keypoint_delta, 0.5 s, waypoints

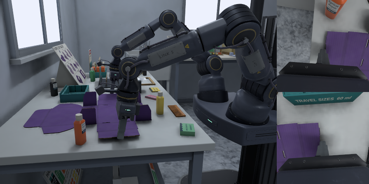R -150 326 1188, -17 99 -2, -17 0 99, 0. L -59 327 654, -17 98 -3, -17 0 99, 0. Base. Camera 353, 0 27 96, 100 0 0

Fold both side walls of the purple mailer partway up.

R501492495500499498500499498 L500491506498500500498500500 B500500500
